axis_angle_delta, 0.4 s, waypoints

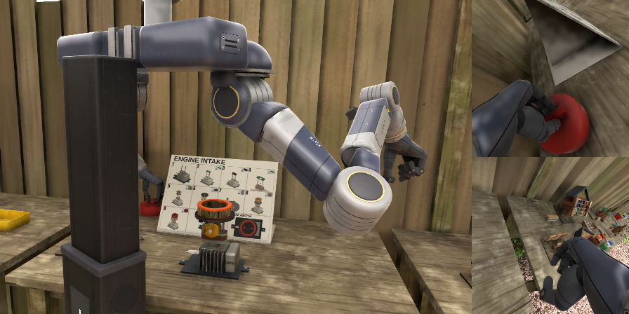R 433 -429 311, 0 0 -100, 94 -34 0, 11, tips 17 29 107, 18 66 108, 6 44 74, -10 40 66, -21 39 59. L 415 531 54, 0 -1 -100, -60 80 -1, 10, tips 16 -33 124, 22 -59 126, 4 -58 125, -12 -57 122, -28 -55 109. Base. Camera -511 -699 533, 75 63 -18, 65 -76 3

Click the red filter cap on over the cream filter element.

right position: 0.0 0.0 0.0; gripper: 1.1; thumb: -0.1 0.0 0.0; index: 0.0 0.0 0.0; middle: 0.0 0.0 0.0; ring: 0.0 0.0 0.0; little: 0.0 0.0 0.0
left position: 0.0 0.0 2.2; rotation: 0.95 0.27 0.16 0.1; gripper: 0.0; thumb: 0.2 -2.6 -1.1; index: -0.2 1.7 -0.6; middle: 0.0 0.8 -0.3; ring: 0.1 0.4 -0.1; little: 0.0 0.0 0.0
base: 0.0 0.0 0.0
